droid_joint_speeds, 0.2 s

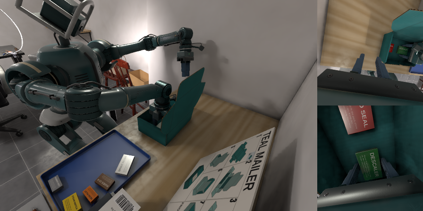R joints 99 16 -107 83 -80 77 -5, 497 -41 18, 1 0 -100, 93 -36 1, 63. L joints 99 47 -80 79 -78 90 14, 554 244 185, 16 -29 -94, -36 -91 22, 34. Torso joints 256. Base. Camera 632 -559 512, -23 79 -56, 96 29 1

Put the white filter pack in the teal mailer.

[0.29, 0.04, 0.20, 0.02, 0.23, 0.32, -0.04, 0.43, 0.00, 0.01, 0.00, 0.01, 0.00, 0.00, 0.00, 0.69, 0.000, 0.000, 0.000, 0.00]
